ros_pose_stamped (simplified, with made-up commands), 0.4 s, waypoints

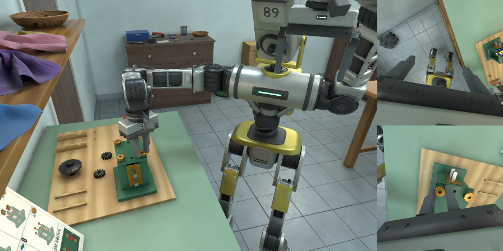R 415 -327 991, 0 0 -100, 93 -37 0, 24. L 392 94 1305, 0 0 -100, 0 -100 0, 110. Base. Camera 969 80 1486, -78 -35 -51, -40 91 0
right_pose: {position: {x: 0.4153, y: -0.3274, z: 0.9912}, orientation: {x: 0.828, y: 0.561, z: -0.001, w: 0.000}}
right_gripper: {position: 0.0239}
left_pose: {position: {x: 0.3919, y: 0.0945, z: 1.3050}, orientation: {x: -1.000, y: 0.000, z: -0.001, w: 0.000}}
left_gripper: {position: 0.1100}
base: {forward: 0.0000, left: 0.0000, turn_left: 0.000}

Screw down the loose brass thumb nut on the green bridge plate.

right_pose: {position: {x: 0.4153, y: -0.3274, z: 0.9912}, orientation: {x: 0.878, y: 0.479, z: -0.001, w: 0.000}}
right_gripper: {position: 0.0000}
left_pose: {position: {x: 0.3921, y: 0.0945, z: 1.3050}, orientation: {x: -1.000, y: 0.000, z: -0.001, w: 0.000}}
